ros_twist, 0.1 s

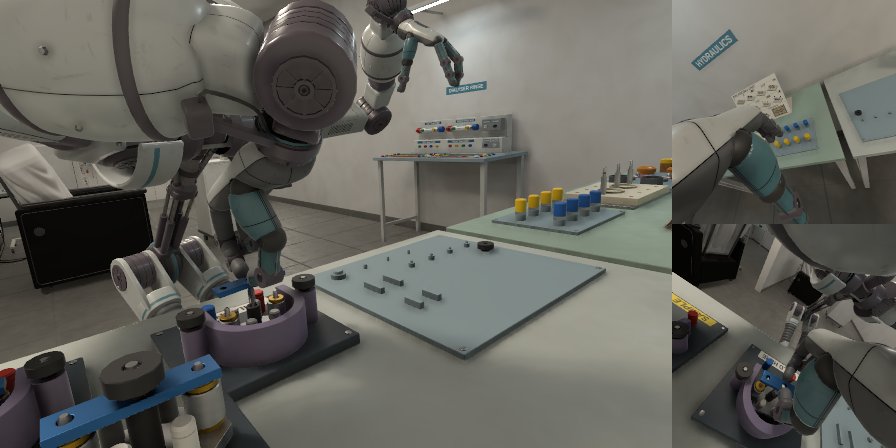R 607 -373 79, -4 2 -100, -94 33 4, 5, tips 24 38 133, 27 73 135, 9 55 79. L 539 380 347, 0 0 -100, -100 0 0, 119, tips 22 14 152, 30 -130 154, 6 -130 154. Camera 941 -677 241, -55 80 -23, 83 55 -7

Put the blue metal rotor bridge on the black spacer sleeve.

right_twist: {linear: {x: 0.000, y: -0.001, z: -0.016}, angular: {x: -0.03, y: 0.05, z: 0.00}}
right_gripper: {position: 0.000}
right_thumb: {thumb_x: 0.000, thumb_y: 0.000, thumb_z: 0.000}
right_index: {index_x: 0.000, index_y: 0.000, index_z: 0.000}
right_middle: {middle_x: 0.000, middle_y: 0.000, middle_z: 0.000}
left_twist: {linear: {x: 0.000, y: 0.000, z: 0.000}, angular: {x: 0.00, y: 0.00, z: 0.00}}
left_gripper: {position: 0.119}
left_thumb: {thumb_x: 0.000, thumb_y: 0.000, thumb_z: 0.000}
left_index: {index_x: 0.000, index_y: 0.000, index_z: 0.000}
left_middle: {middle_x: 0.000, middle_y: 0.000, middle_z: 0.000}
